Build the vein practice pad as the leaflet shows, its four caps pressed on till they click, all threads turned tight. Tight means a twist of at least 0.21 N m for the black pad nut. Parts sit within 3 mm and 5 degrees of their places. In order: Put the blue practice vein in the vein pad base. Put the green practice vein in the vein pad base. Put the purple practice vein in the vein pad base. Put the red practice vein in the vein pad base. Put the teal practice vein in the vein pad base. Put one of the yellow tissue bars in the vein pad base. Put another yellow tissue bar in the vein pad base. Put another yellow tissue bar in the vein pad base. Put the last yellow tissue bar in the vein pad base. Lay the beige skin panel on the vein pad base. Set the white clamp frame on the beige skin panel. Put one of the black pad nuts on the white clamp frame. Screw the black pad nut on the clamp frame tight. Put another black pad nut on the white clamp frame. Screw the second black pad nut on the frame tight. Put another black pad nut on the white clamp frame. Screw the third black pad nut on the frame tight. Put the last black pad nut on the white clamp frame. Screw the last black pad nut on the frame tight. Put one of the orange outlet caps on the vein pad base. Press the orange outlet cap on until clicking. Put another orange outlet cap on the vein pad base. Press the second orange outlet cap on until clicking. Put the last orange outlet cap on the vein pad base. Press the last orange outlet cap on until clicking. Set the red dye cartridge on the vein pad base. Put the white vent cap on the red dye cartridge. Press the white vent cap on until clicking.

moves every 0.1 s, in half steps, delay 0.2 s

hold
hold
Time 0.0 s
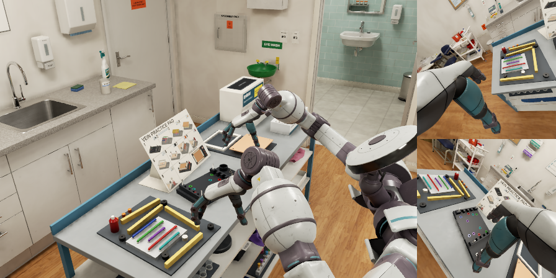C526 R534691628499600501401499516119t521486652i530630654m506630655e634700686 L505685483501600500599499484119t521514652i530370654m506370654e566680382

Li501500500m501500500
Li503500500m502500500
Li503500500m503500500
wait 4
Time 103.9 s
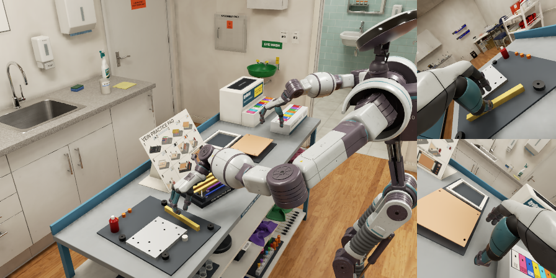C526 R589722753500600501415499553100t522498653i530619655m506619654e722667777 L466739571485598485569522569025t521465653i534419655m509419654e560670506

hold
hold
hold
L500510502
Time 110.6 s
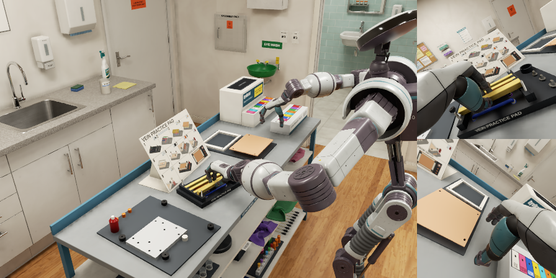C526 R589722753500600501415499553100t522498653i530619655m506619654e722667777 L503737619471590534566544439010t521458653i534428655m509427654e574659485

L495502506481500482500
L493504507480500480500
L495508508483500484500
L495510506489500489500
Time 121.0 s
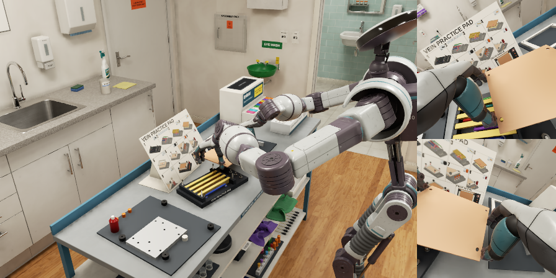C526 R542725688488599488432501573068t515515653i527604654m506603655e651691751 L499726644507600507582498443100t522503653i534382655m509382654e552662514

R452496409498502502500e408430456 L457498438502502500500
R452496411498502502500e414444446 L457498438502504500500t512500501
R452498411500502502500e421464437 L457500438
R451500413500502500500e424464433 L459504440500502498500
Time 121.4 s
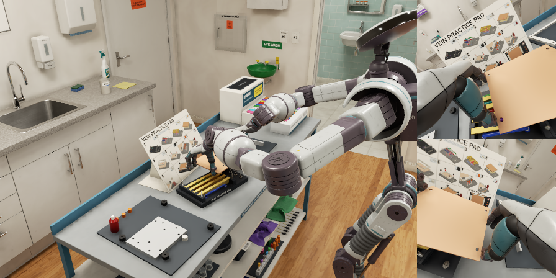C526 R532725671487599489434500575068t515515652i527604654m506603655e633678744 L488726628506600507580499440100t521503653i534382655m509382654e556658506

R453502416498502500500e430470432 L459506442500504498500t512500500
R457506422498502502500 L462510450502504500500t504499500i501501500m500501500
R464516431500502502500 L469518459502504500500t501496500i500503500m500503500
R474522448500502502500 L482524474t501495501i500504501
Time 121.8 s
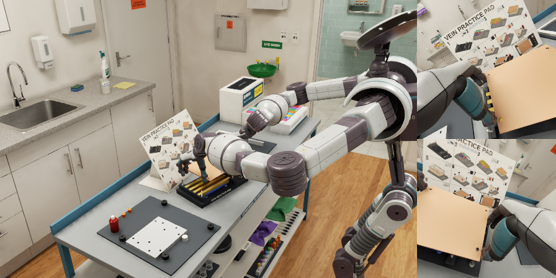C526 R524725656487599489436500577068t515515652i527604654m506603655e619671733 L478726615507600506578498438100t521502654i533382655m509382654e559655501

R485524469 L491524489t503497501i502503501
R493522485498500502500 L502522502i503502500m500499500
R495510493 L505512507500502500500t506500500i503502500
L505504508
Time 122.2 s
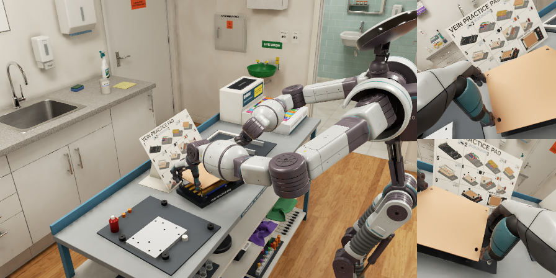C526 R519729646487599490438500579069t516514652i528604654m506603655e613673723 L473730607507600507577499436096t516500653i531381654m509385654e560656500

R497498494 Lt506501500i503502501m500499500
hold
Lm500499500
Lt506501500
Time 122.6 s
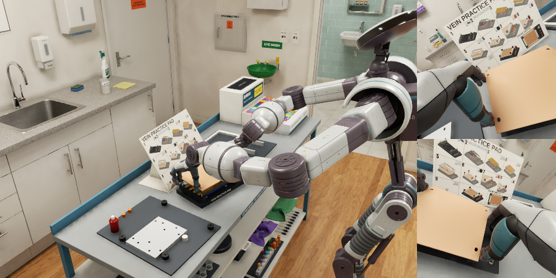C526 R519731646486598489439500579069t517514652i528603654m506603655e613674723 L472733607507600506577498436097t515500653i531381654m509384654e560657500

Li503501500
hold
Lt506501501
R496500496 L509500507502500500500
R498502496502498502500 L511502507
R498504496 L511506507
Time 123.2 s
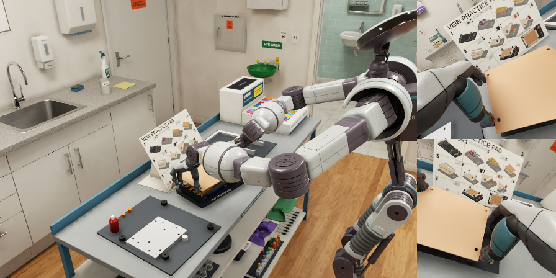C526 R519731646486598489439500579069t517514652i528603654m506603655e613674723 L472733607507600506577498436098t515500653i531381654m509383654e560657500

R499504494 L509508507
R497508494 L507510507
R494510495 L507512509
R494508495 L505510508
